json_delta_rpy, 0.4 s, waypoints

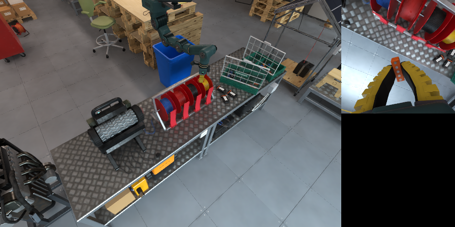R 549 -12 570, 0 0 -100, -67 74 0, 13. Base. Camera 1230 -819 1492, -49 37 -79, 61 79 0

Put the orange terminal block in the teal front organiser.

{"arm": {"position": {"x": 0.1, "y": 0.4, "z": 0.4}, "rotation": {"roll": 0.0, "pitch": 0.0, "yaw": 0.1}, "grip": 0.10}, "base": {"forward": 0.0, "left": 79.4, "turn_left": 0.0}}
